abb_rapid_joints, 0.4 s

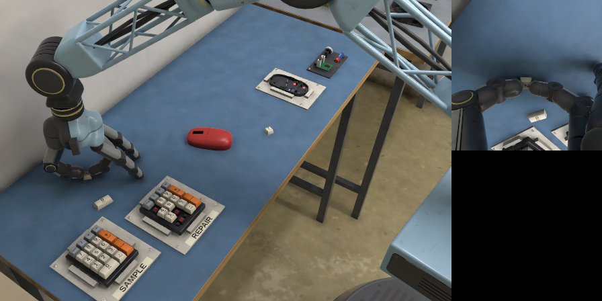R joints -24 52 15 72 -13 59 163, 761 436 15, -1 0 -100, -54 -84 0, 8, tips 0 -18 158, 30 107 170, 0 14 160, -30 107 170. Torso joints 432. Base. Camera 83 747 780, 47 -53 -71, -74 -67 1
MoveAbsJ [-23.5,51.7,14.8,71.6,-13.4,58.5,162.6], vmax, fine, tool0;
g_MoveTo 8.4;
Set_thumb [0.0,-18.2,158.3];
Set_index [30.3,106.7,170.0];
Set_middle [0.0,13.5,160.5];
Set_ring [-30.3,106.6,170.0];
Set_torso [432.1];
Set_base [0.0,0.0,0.0];

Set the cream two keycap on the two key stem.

MoveAbsJ [-19.6,46.1,21.8,79.5,-18.4,58.2,142.1], vmax, fine, tool0;
g_MoveTo 0.0;
Set_thumb [0.0,-14.1,156.4];
Set_index [30.3,101.0,173.5];
Set_middle [0.0,8.2,157.2];
Set_ring [-30.3,100.6,172.7];
Set_torso [433.6];
